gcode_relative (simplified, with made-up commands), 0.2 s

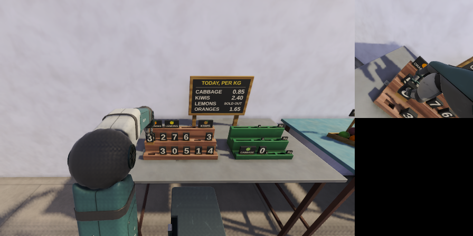R 102 -567 169, 3 -7 -100, 1 -100 7, 7, tips 15 36 124, 24 57 126, 6 58 124. Base. Head -90 28. Camera -59 82 630, 0 -88 -47, -100 0 0

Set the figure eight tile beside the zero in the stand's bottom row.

G91 G1 X0.0 Y0.0 Z0.0 A0.0 B0.0 C0.0 S0.0
M100 (base) -11.9 0.0 0.0
